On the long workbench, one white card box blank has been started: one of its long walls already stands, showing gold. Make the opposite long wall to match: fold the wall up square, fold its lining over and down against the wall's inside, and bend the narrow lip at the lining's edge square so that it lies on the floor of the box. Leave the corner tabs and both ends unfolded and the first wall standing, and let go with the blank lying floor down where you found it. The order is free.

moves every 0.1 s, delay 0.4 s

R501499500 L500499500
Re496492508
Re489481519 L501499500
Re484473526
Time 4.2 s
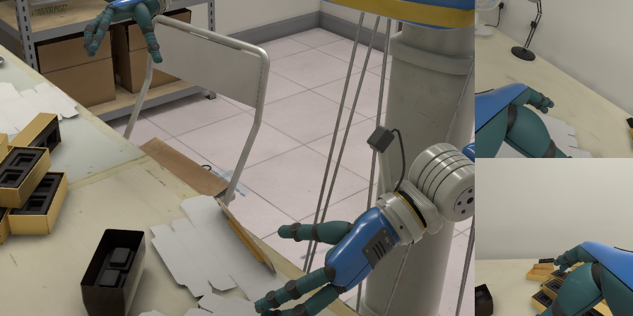C530 R450617547507562422410471468096t515488623i521606624m504606625e545581615 L511631413415543531524479595096t515512623i521394624m504394625e632603460

R500499501e482472525
Re481473522
Re481475518
Re482477515
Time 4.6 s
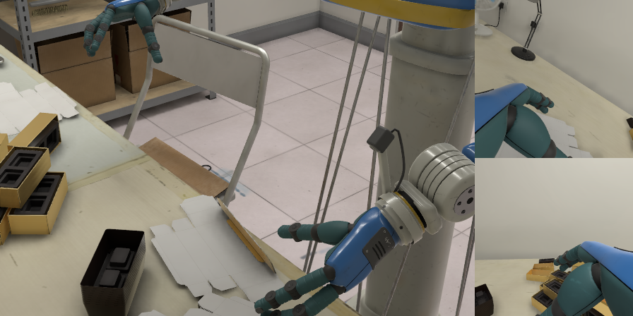C530 R450617547507562422410471468096t515488623i521606624m504606625e543577619 L511631413415543531524479595096t515512623i521394624m504394625e632603460

R501500497t500508501i500493501m500492500e483481512 L500500501500501500500t500496501i500505501m500505500
R503504490501501499500t500512501i500488501m500488500 L498502506499503500500
R505508481502502497500t500512501i500486501m500488500 L496503510498506500500i500507501m500505500
R507511474503503496500t500512500i500489500m500488500 L495504514497509500500t500493500i500506500m500505500
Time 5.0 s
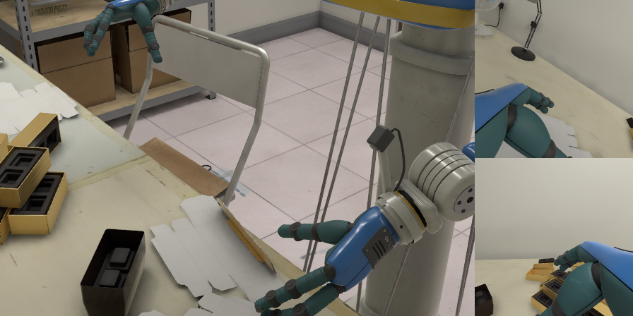C530 R450617548507562422410471468096t515488623i521606624m504606625e535566628 L511631413415543531524479595096t515512623i521394624m504394625e632603460

R507512470504503495500t500512500i500489500m500488500 L494503516497510501500t500494500i500505500m500505500
R508512468504503495500t500513500i500489500m500488500 L494503517497511501500t500495500i500504500m500505500
R508511468504503495500t500513500i500489500m500488500 L495502517497511500500t500495500i500505500m500505500
R508511468504503495500t500511500i500489500m500488500 L495502518497511500500t500494500i500505500m500505500
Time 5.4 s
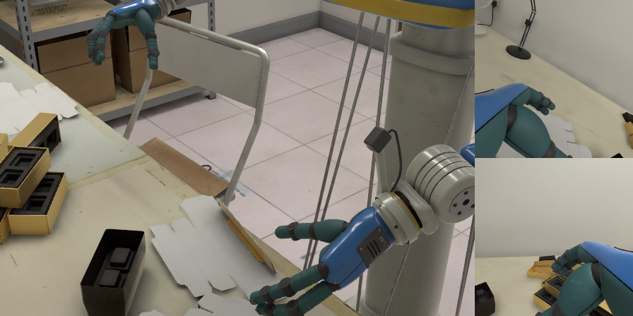C530 R451619543508563423409474469079t515500624i521592626m504595625e529561631 L510632416417544534529481594093t515508624i521401626m504399625e633602458

R508511468504503494500t500510500i500488500m500488500 L496501518497510500500t500494500i500504500m500505500
R507514469504503494500t500509500i500492500m500489500 L497501518497510500500t500494500i500505500m500505500
R506515470504503495500t500507500i500494500m500495500 L497501518497511500500t500494500i500505500m500505500
R507514471504503495500t500503500i500496500m500496500e464512484 L498502518497511500500t500495500i500505500m500505500
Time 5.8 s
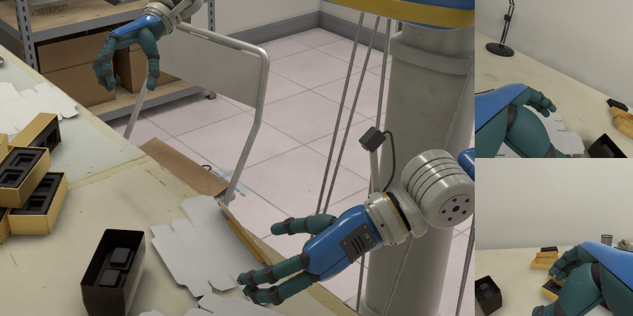C530 R454625530509567426406482472050t515515624i521579626m504580625e518561632 L508634423423545545543485589079t515501624i521408625m504405625e634599451

R508513470504503495500t500499500i500498500m500499500e466513482 L499503517497511501500t500495500i500505500m500505500
R510512469504503495500t500505499i500495499m500497499e469516480 L499504518497511501500t500495500i500505500m500505500
R512511470504503495500t500502500i500499500m500499500 L499506517497511500500t500495500i500505500m500505500
R513511470504503495500 L500508517497510500500t500496500i500505500m500505500
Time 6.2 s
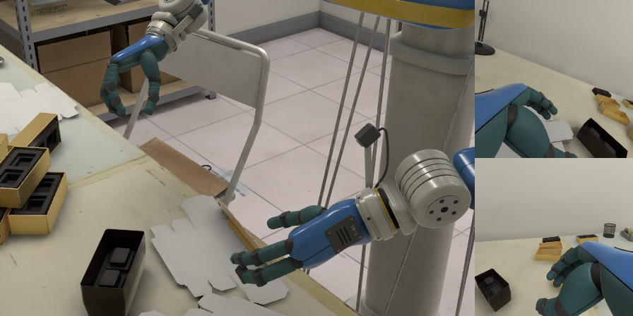C530 R457631517511570429403491476029t515524625i521569626m504569625e501563628 L506635431430548553555489582066t515493624i521413625m504411625e634595443

R513512471503502495500i500502500m500501500 L501510517497510500500t500496500i500505500m500505500
R512515472503502495500 L502512518497511500500t500496500i500505500m500505500
R511518474503503495500 L502514518497511500500t500496500i500505500m500505500
R510520474503503495500 L502517518497511500500t500496500i500505500m500505500
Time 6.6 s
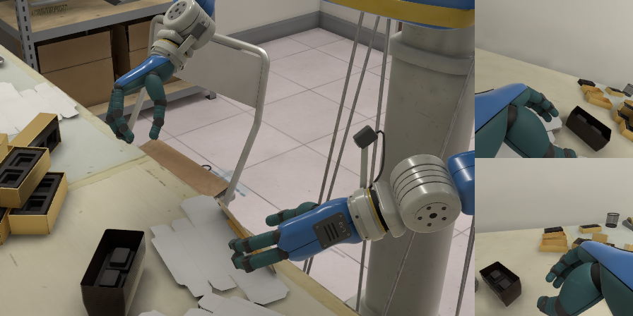C530 R461637505513573433402499480024t515527624i521566625m504567625e489570620 L506638439439550561567493574055t515488624i521419625m504417625e632590433

R509521476504502495500 L503520517497510500500t500496500i500505500m500505500
R509522477503502496500 L504523516497510500500t500496500i500505500m500505500
R509523478503502496500 L504525516497510500500t500496500i500505500m500505500
R509523478503503496500 L504525515497510500500t500496500i500505500m500505500
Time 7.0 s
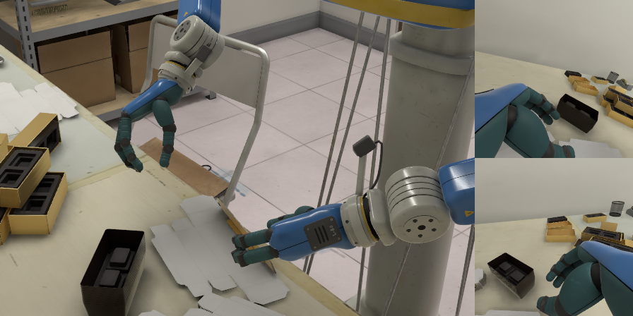C530 R465644494515575435402507484026t515526625i521567625m504567625e486581610 L507644446448553567577496563045t515484624i521425625m504423625e626584423

R508522479503502497500 L504524514497509500500t500496500i500505500m500505500
R508518484502502497500 L504520511498508500500t500496500i500505500m500505500
R506513490 L503514508499505500500t500496500i500506500m500505500
R503505495501501499500 L502506504499503500500t500496500i500506500m500505500
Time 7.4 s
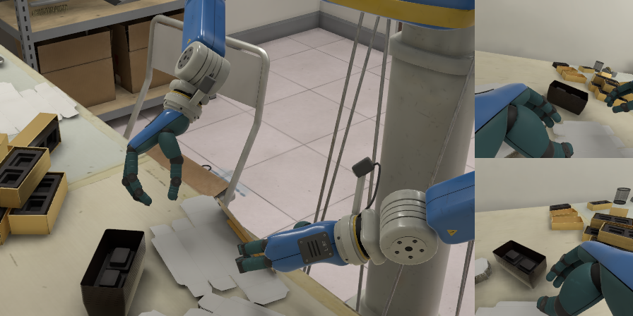C530 R469654484518577438402513487026t515526625i521567625m504567625e488591599 L508654452457555571585499552034t515479624i521431625m504429625e615579415

L501501503t500496500i500506500m500505500
R500498501500500500500 Lt499495500i500506500m500505500
Lt499495500i500506500m500505500
R500499501 Lt500495500i500506500m500505500
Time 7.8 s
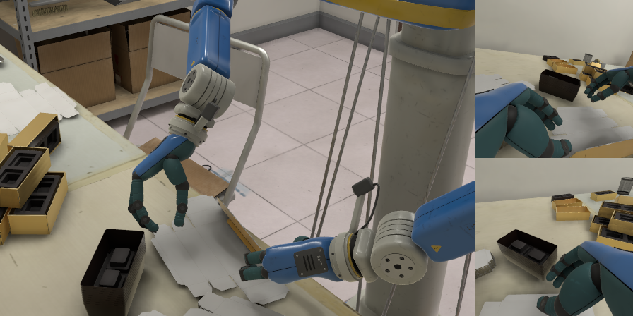C530 R471661478520577440402517490026t515526625i521567625m504567625e490598591 L509662456464557574590500544024t516475624i521438626m504435625e605579412

Lt500495500i500506500m500505500
Lt500495500m500505500
R501498501 L501498501t500495500m500505500
Lt500495500m500505500
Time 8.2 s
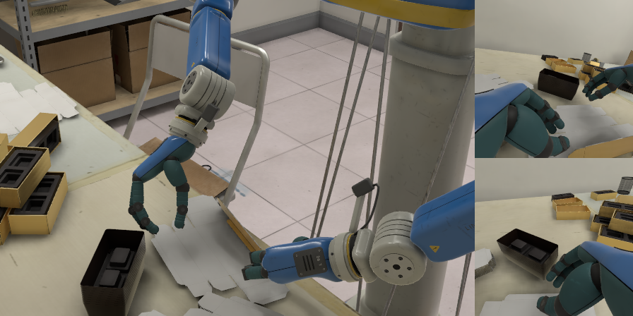C530 R471661478520578440402517490026t515526625i521567625m504567625e490598590 L509662456464557574590500543012t515470624i521444626m504441625e604579412

R501498501 Lt500495500
Lt500495500
Lt500495500
Lt501493498i500505498m500502499
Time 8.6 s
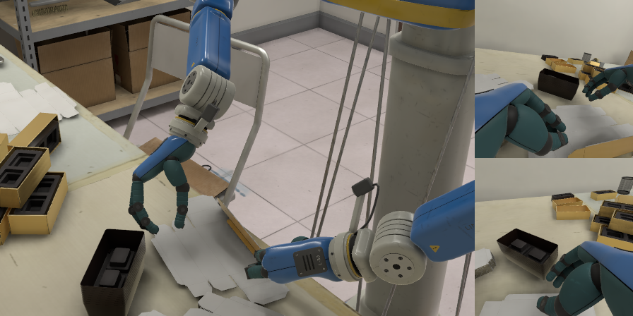C530 R471661478520578440402517490026t515526625i521567625m504567625e490598590 L510662457464557574590500543001t515464624i521449626m505447626e605579412

R499506500 L500505499t501487495i499509496m500504498
R496516498e499504492 L499514498t501488495
R495520497e499505490 L499518499t501493497i499506498m500502499
R496518497e501505491 L499518500t501498499i500503499m500500499
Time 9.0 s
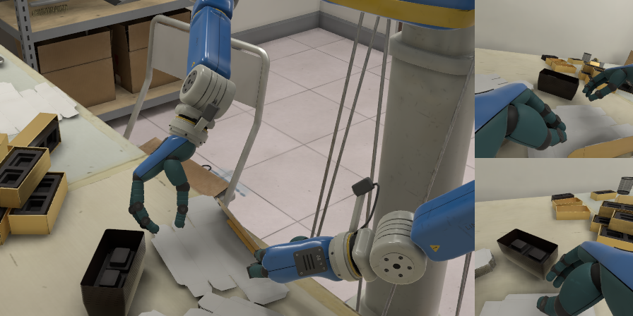C530 R472661478520578440402517490026t515526625i521567625m504567625e490598590 L510661457464557574590500543000t515460625i521449626m505450626e605579412

R499512499e503504495 L500514500t501499499i500502499m500500499
R503506502e503502498 L501510501m499500500
R505501503 L501506501i500502499m500500501
R506499503 L501504501
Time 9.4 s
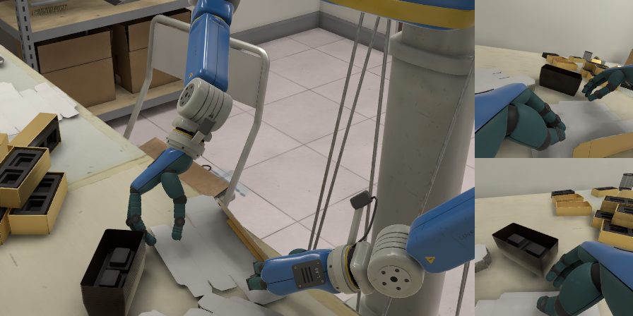C530 R470667477520578440402517490026t515526625i521567625m504567625e490599588 L509667456464557574590500543000t515458624i521449626m504451625e601581413

R505493503
R505485502 L502503501
R507478503
R511473505m500498500 Lm500498501
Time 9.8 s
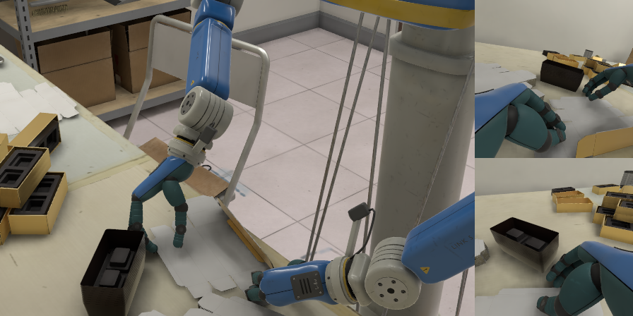C530 R471670477520578440402517490026t515526625i521567625m504567625e491600587 L509671456464557574590501543000t515459624i521449625m504452624e598583415

R516474508m500497500e503494513
R520479509e506495513
R519488509e508497510
R515496507e509499507 Lt500497499
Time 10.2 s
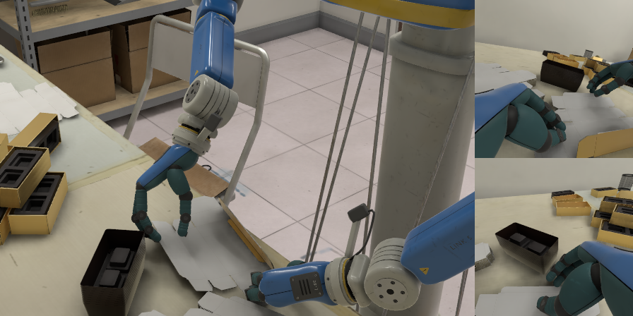C530 R473664479520578440402517490027t515526625i521567625m504569625e492599589 L509671456464557574590501543000t515460624i521449625m505453624e598583415

R510501504e507501504 Lt500496499i500503499
R506502502e504501501
R499502499
R491501496 Li499503499
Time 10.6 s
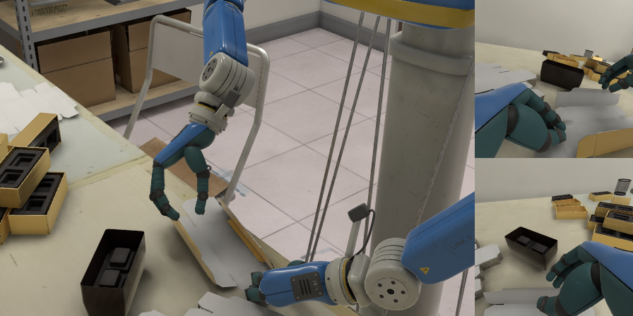C530 R480657482520578440402517490026t515526625i521567625m504567626e494597594 L509671456464557574590501543000t515460624i521449625m505452624e598583415

R487503488
R487507479m500501500
R495513475
R504519478e504512476
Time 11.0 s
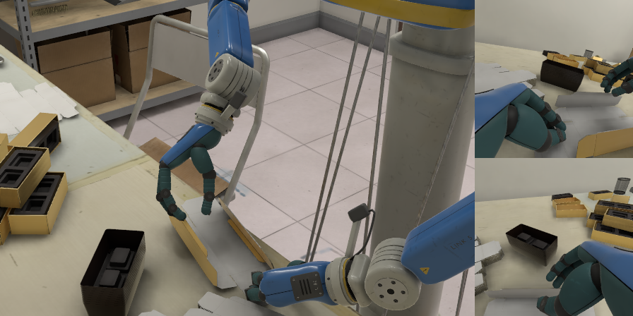C530 R481658482520578440402517490025t515526625i521567625m504566625e496597595 L509671456464557574590501543000t515459624i522449625m505452624e598583415

R512512489e507508487
R515499500
R519487508
R524481512
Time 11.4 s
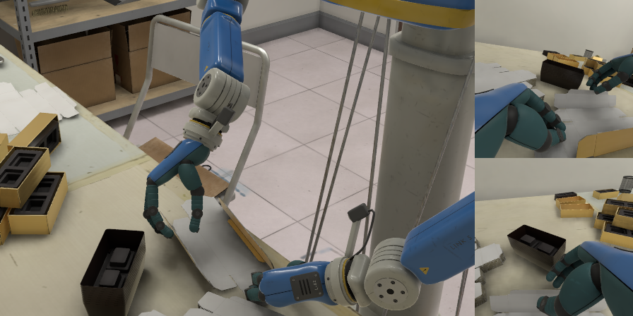C530 R478662474520578440402517490026t515526625i521567625m504567625e494601588 L509671456464557574590501543000t515459624i521449625m505452623e598583415

R526483513 Lt500497499
R524487512e513497513
R523493511e512498510
R522496510e513498510 Li500502499
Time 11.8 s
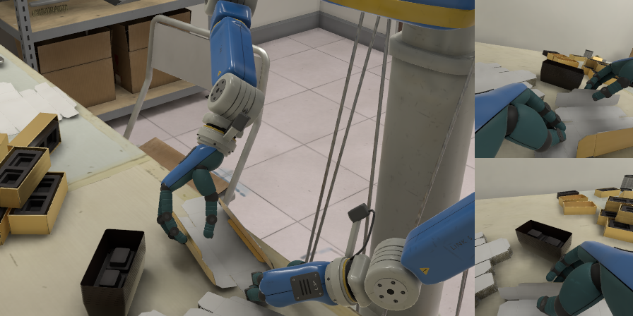C530 R484662474520578440402517490026t515526625i521567625m504568626e497602586 L509671456464557574590501543000t515459624i521449625m505452624e598583415

R522501510e516499508
R521505510e516499507
R515508507e511499504
R506509503
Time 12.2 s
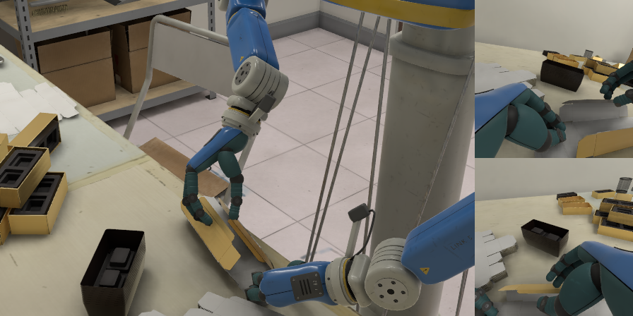C530 R494657479519578440402517490026t515526625i521567625m504568626e503601592 L509671456464557574590501543000t515460624i521449625m505452624e598583415

R495508498
R489507495m500500499 Li500503499
R486501494501498499500 Lt501496499
R485494493504495498500
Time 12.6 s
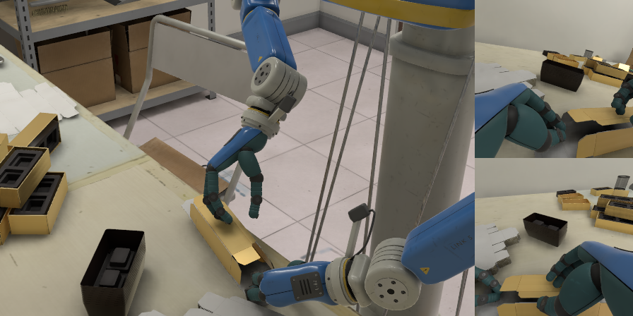C530 R501660482519578440402517490026t515526625i521567625m504567625e509601595 L509671456464557574590501543000t515459624i521449625m505452624e598583415

R483492493505492498500
R481495492505491498500m500501501
R483502493505491498500
R488508495506492498500
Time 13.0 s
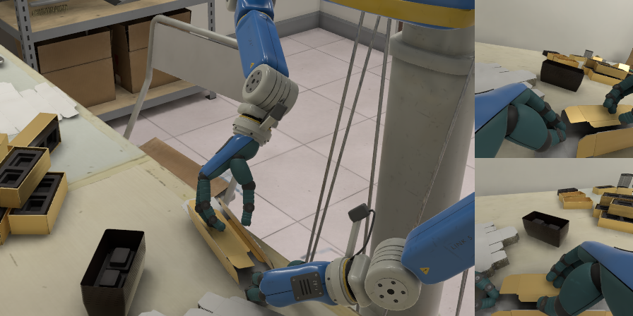C530 R497662480521578441402518489026t515526625i521567625m504567624e507601593 L509671456464557574590501543000t515459624i522449625m505452624e598583415

R499508500506492498500e477495491
R509504504505492498500
R515501507504494499500 Lt500497499
R516500508502497499500
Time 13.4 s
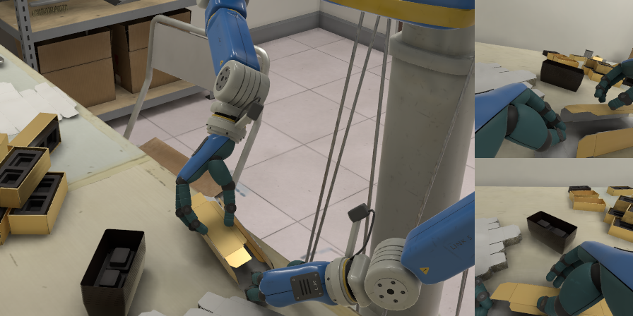C530 R490661478530581450405522478026t515526625i521567625m504568625e494600589 L509671456464557574590501543000t515459624i522449625m505452624e598583415

R515500507
R512501505m500499500
R509502503
R506502503t500503500i500498500m500499500
